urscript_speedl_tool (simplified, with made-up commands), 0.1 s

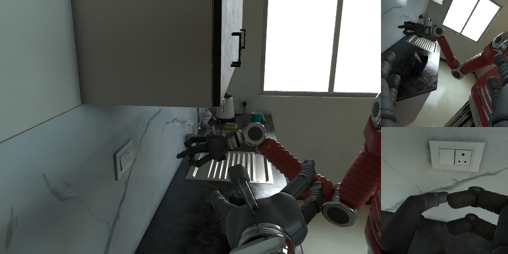R -34 391 1010, -96 27 -4, -4 -1 100, 0, tips 0 0 147, 18 11 108, -18 11 108, -18 -11 108. L 110 243 470, 20 7 98, 90 -41 -15, 126, tips 18 74 147, 18 -74 147, -18 -74 147, -18 74 147. Camera 799, 0 28 96, 100 1 0

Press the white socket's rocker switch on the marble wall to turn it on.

right: speedl(in_tool([0.006, 0.024, 0.220, 0.02, -0.15, 0.00]), a=5)
right: rq_move(255)
right: set_thumb([0.000, 0.000, 0.000])
right: set_index([0.000, 0.000, 0.000])
right: set_middle([0.000, 0.000, 0.000])
right: set_ring([0.000, 0.000, 0.000])
left: speedl(in_tool([0.000, 0.000, 0.000, 0.00, 0.00, 0.00]), a=5)
left: rq_move(0)
left: set_thumb([0.000, 0.000, 0.000])
left: set_index([0.000, 0.000, 0.000])
left: set_middle([0.000, 0.000, 0.000])
left: set_ring([0.000, 0.000, 0.000])
